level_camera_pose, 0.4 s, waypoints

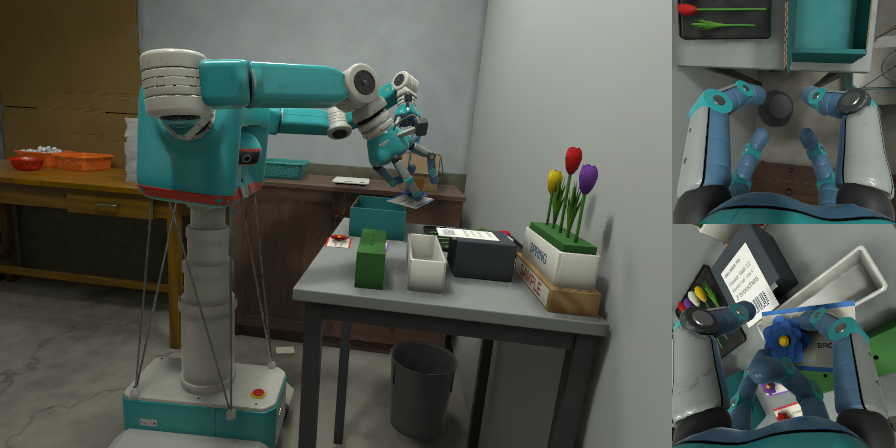R 151 100 799, 58 81 9, -81 58 6, 9, tips 0 -40 123, 26 0 125, 0 -17 79, -27 0 125. L 229 22 1388, 4 87 -50, -80 -28 -54, 45, tips 0 29 123, 29 0 123, 0 -29 123, -29 0 123. Base. Camera 1043, 1 21 98, 100 -6 0
R538525450558581509419558506009t500500500i500500500m500500500r500500500 L557506597504587450420472446045t500500500i500500500m500500500r500500500 B500500500

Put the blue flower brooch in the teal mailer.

R525524474553585500418551527009t500500501i495500499r505500499 L557506597504587450420472446046t500500501
